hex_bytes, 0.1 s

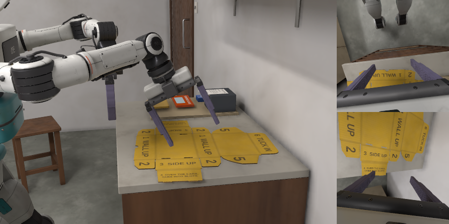R 59 363 961, 44 90 2, 90 -44 3, 128. L -198 373 1197, 0 100 0, -17 0 99, 128. Base. Camera 1337, -1 31 95, 100 2 0

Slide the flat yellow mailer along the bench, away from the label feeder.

8048068148008008005007C581D80C8167DE7AB500800800800
